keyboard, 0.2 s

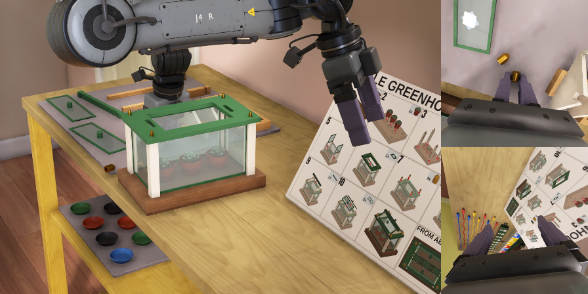R 228 427 1012, 35 92 -15, 39 0 92, 94. L -132 664 1483, -12 99 13, 74 0 67, 21. Base. Camera 688, 0 42 91, 100 0 0

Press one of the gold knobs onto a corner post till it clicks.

L> x21
